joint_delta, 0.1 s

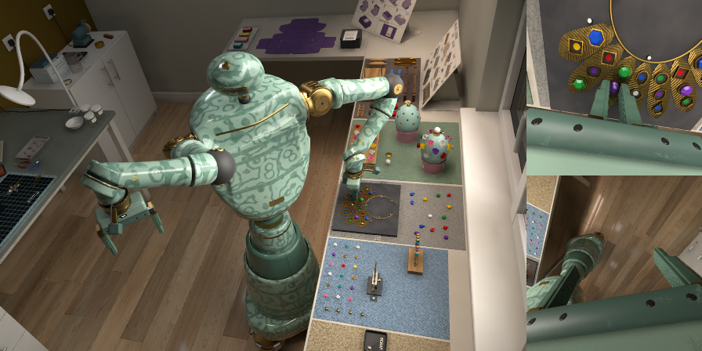R joints 118 -14 68 91 -1 154 27, 362 -448 585, 0 0 -100, 0 -100 0, 110. L joints 13 81 -87 129 32 -58 142, 108 350 33, 0 0 -100, 74 -67 0, 15. Torso joints 407. Base. Camera 1184 -343 1397, -70 21 -68, 43 89 -16

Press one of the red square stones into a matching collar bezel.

L501510502514505495500500 B500500500
